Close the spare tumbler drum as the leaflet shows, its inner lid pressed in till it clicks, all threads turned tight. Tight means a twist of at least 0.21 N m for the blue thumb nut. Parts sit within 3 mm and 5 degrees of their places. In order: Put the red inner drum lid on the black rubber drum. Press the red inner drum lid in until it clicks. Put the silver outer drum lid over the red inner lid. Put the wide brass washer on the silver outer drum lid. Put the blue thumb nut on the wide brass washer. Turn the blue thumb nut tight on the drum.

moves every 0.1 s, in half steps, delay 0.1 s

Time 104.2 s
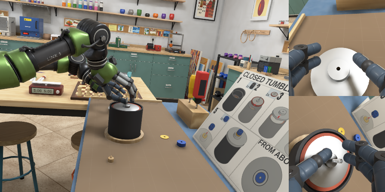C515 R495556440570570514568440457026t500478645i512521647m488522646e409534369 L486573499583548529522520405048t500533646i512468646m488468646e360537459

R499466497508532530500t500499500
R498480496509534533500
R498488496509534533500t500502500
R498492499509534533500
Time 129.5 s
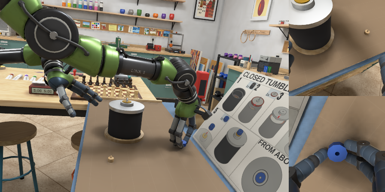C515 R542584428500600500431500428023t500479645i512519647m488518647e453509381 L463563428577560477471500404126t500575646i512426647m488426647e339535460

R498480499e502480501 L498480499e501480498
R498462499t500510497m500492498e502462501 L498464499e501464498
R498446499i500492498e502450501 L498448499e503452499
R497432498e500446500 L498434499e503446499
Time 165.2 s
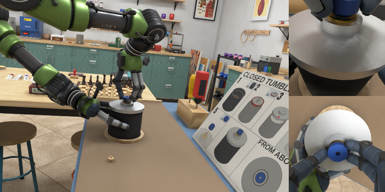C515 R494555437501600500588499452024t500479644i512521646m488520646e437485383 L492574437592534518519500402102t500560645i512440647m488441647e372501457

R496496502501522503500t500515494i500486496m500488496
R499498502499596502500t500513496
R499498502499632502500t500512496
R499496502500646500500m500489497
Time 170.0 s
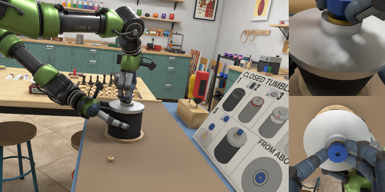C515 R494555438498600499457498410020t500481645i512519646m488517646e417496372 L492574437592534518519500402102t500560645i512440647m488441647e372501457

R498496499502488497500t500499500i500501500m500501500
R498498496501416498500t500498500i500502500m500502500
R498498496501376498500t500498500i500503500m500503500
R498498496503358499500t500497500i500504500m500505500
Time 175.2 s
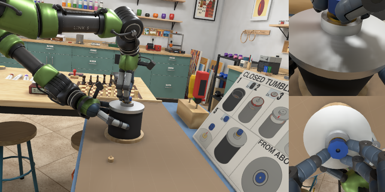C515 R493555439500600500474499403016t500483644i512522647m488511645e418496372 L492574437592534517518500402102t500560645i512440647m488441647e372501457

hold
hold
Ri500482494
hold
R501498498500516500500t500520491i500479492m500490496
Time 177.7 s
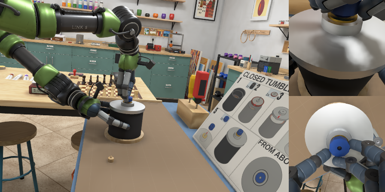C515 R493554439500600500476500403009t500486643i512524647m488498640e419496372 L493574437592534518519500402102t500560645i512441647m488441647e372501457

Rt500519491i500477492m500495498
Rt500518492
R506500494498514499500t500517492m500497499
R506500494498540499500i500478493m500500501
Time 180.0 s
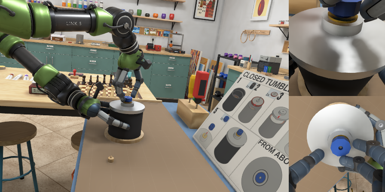C515 R495554439500600501436501423040t500470645i512532646m488523644e415497372 L493574437592534518519500402102t500560645i512441647m488441647e372501457

Rm500517503
Rm500496501
R497498501m500488500
Rm500488500
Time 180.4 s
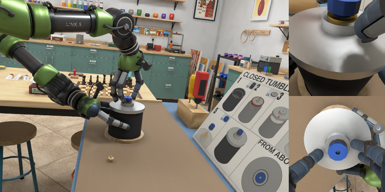C515 R494555438500600501436500423044t500471645i512528647m488535647e415497371 L493574437592534518519500402102t500560645i512440647m488441647e372501457

hold
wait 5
R497498501
hold
hold
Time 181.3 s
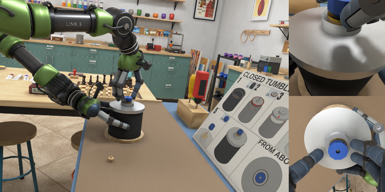C515 R494554438500600500436500423040t500471645i512528647m488528647e415497372 L493574437592534518519500402102t500560645i512440647m488441647e372501457

L494506503t500461498i500528500m500531500
L494504503t500481501i500514501m500515501
L494502503t500501500i500499500m500500501
R498496499 L494500503t500502500i500498500m500498500
R498494499501500498500 L495496501t500502500i500497500m500497500
R497480498506500490500 Lt500502500i500496500m500496500
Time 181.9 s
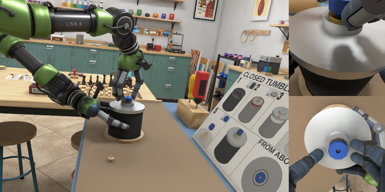C515 R494554438500600501436500423040t500471645i512528647m488528647e415497371 L492574437592535518519500402108t500564645i512438647m488439647e371501457

R493464496515500479500t500495500i500504500m500504500 L494496499t500508501i500491500m500491500
R483452490522500471500t500490500i500510500m500510500 L481496496t500510501i500489500m500488500
R473446479525500469500 L465496493t500510500
R460444470526500467500 L452492491t500505500
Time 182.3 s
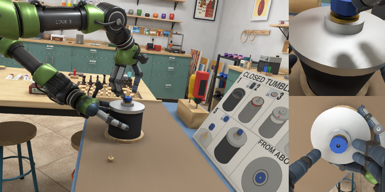C515 R493548437513599510437516424055t500463645i512535647m488535647e406500365 L490574437592535518519500402126t500574645i512427647m488427647e368501458

R452444460526500467500 L442490489t500501500i500499500
R446444457528500468500 L428482488
R446446457526500467500 L414474484
R451450462524500470500 L403470483
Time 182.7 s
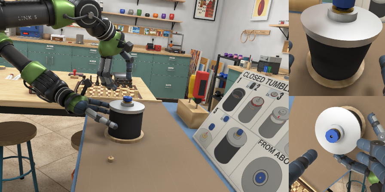C515 R486539431530592525442538428060t500461645i512538647m488538647e390501352 L480572435592535518519500402126t500575645i512426647m488426647e357501460

R457458466521500473500 L402468482
R470472476515500483500 L413472486
L430476489
L456486493
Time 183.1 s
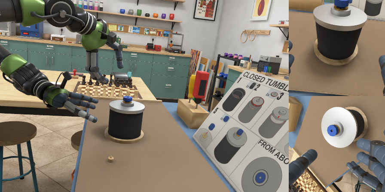C515 R481533427540585533448551432060t500461645i512538647m488538647e380500345 L465567432592535518519500402126t500575645i512426647m488426647e344500466

R498500499501502498500
hold
hold
hold
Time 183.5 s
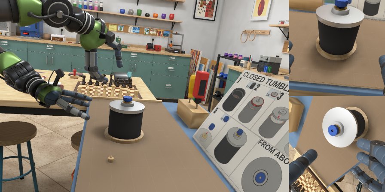C515 R481533427541585534447552433060t500461645i512538647m488538647e380500344 L463566431592535518519500402126t500575645i512426647m488426647e342499467

hold
hold
hold
hold
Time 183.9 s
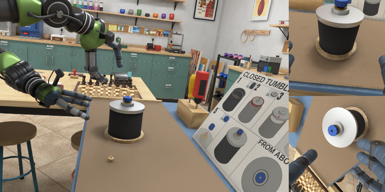C515 R481533427541585533447552433060t500461645i512538647m488538647e380500344 L463566431592535518519500402126t500575645i512426647m488426647e342499467

hold
hold
R498498499
hold
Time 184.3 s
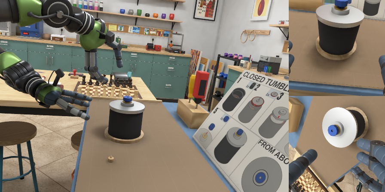C515 R481533427541585533447552433060t500461645i512538647m488538647e380500344 L463566431592535518519500402126t500575645i512426647m488426647e342499467

hold
hold
hold
hold
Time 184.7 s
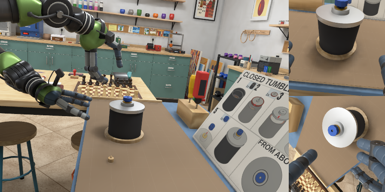C515 R481533427541585533447552433060t500461645i512538647m488538647e380500344 L463566431592535518519500402126t500575645i512426647m488426647e342499467

done
